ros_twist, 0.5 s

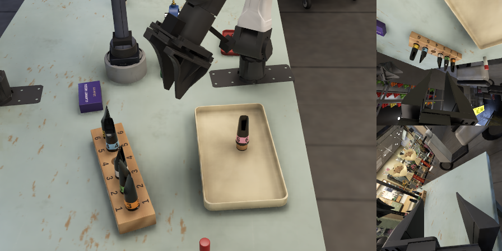R 278 -365 122, 85 47 -25, 24 -76 -61, 75. L 293 100 160, 34 -57 -75, 86 52 0, 32. Camera 972 61 681, -74 7 -67, 11 99 -2

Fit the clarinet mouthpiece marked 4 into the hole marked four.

right_twist: {linear: {x: 0.000, y: 0.000, z: 0.000}, angular: {x: 0.00, y: 0.00, z: 0.00}}
right_gripper: {position: 0.075}
left_twist: {linear: {x: -0.007, y: -0.155, z: -0.067}, angular: {x: 0.00, y: -0.01, z: -0.56}}
left_gripper: {position: 0.029}
